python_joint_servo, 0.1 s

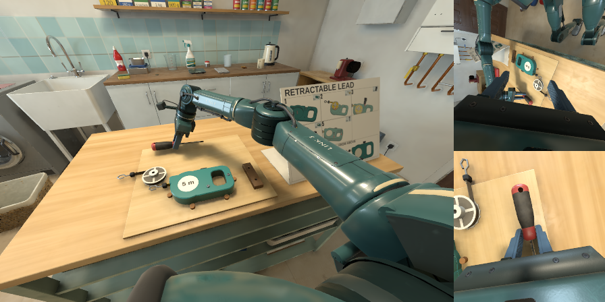R joints 89 7 -89 36 -71 74 -59, 649 -30 37, 8 43 -90, 99 -10 4, 26. L joints 88 66 -49 103 -43 96 -131, 367 219 283, -9 -73 -68, 6 68 -73, 80. Torso joints 304. Base. Camera 109 -33 394, 73 -30 -62, -38 -93 0
right.servo_j([1.559, 0.119, -1.558, 0.623, -1.231, 1.288, -1.026])
right.gripper.move(0.026)
left.servo_j([1.531, 1.146, -0.855, 1.793, -0.748, 1.676, -2.279])
left.gripper.move(0.080)
torso.move(0.304)
base.move(0.000, 0.000, 0.000)

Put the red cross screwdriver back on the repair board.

right.servo_j([1.559, 0.124, -1.559, 0.633, -1.232, 1.286, -1.021])
right.gripper.move(0.000)
